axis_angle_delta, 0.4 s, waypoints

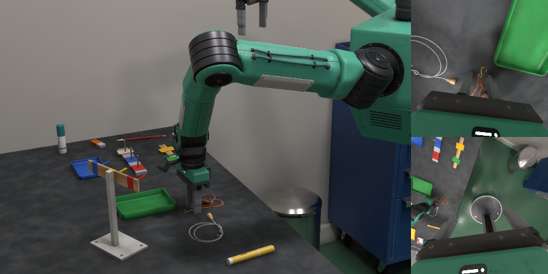R 500 33 1244, 0 0 -100, 0 -100 0, 110. L 466 406 832, 1 0 -100, 86 -51 0, 32. Camera -489 1748 1660, 52 -77 -36, -83 -55 -2

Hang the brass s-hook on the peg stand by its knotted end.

right position: 0.0 0.0 0.0; rotation: 0.82 -0.57 -0.04 0.1
left position: 0.0 0.0 0.0; rotation: -0.70 0.71 -0.11 0.1; gripper: 2.7
